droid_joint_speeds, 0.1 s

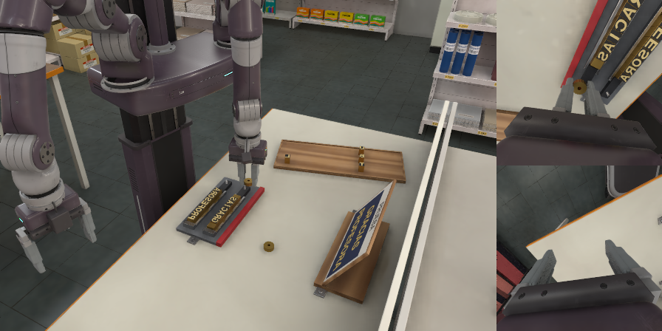R joints 55 49 2 105 0 24 -55, 293 -522 173, -1 1 -100, 0 100 1, 94. L joints -40 48 31 102 6 -1 155, 298 -14 60, 0 0 -100, -86 -51 0, 24. Torso joints 881. Base. Camera 945 -686 751, -57 59 -57, 73 69 -2

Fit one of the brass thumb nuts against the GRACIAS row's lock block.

[0.00, 0.08, -0.08, 0.02, 0.00, -0.02, 0.00, 0.00, -0.09, -0.14, 0.43, -0.28, 0.13, -0.01, 0.02, 1.00, 0.011, 0.000, 0.000, 0.00]
